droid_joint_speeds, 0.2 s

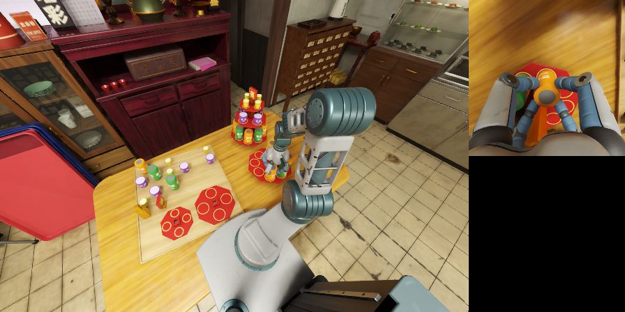R joints 86 -59 8 138 0 34 -48, 307 -285 867, 0 0 -100, 94 35 0, 46, tips 0 -32 157, 32 0 157, 0 33 157, -33 0 157. Torso joints 578. Base. Camera 6 124 1545, 54 -32 -78, -51 -86 0

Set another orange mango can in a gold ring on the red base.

[0.00, -0.01, 0.01, -0.01, 0.00, -0.01, 0.00, 0.70, 0.000, -0.038, 0.010, 0.049, -0.003, 0.013, 0.003, 0.054, 0.015, -0.053, -0.003, 0.015, 0.000, 0.000, 0.000, 0.00]
